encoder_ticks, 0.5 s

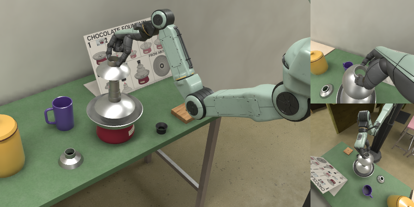R joints 1 50 91 23 -98 21, 790 114 384, 3 48 -88, 100 0 4, 25, tips 22 26 149, 24 87 150, 8 55 76, -14 52 68. Torso joints 741. Camera -256 853 1128, 59 -54 -60, -65 -76 5
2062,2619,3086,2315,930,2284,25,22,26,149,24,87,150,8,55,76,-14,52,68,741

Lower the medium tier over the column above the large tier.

2060,2611,3098,2306,938,2274,10,25,66,135,27,46,135,8,54,76,-14,51,68,741
